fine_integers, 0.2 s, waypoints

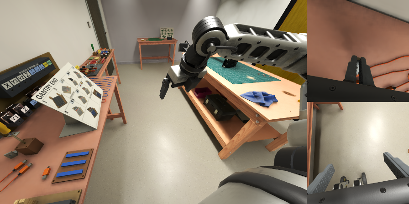R 387 -251 311, 37 0 -93, 0 -100 0, 110. L 135 708 58, 2 0 -100, 98 -20 2, 7. Base. Camera 117 -34 541, 70 -31 -64, -41 -91 0
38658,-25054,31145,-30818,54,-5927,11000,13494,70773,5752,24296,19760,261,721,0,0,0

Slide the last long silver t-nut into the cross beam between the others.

38670,-25077,31120,-30812,52,-5926,11000,16105,66208,8801,25482,17903,849,29,-65,-2,1
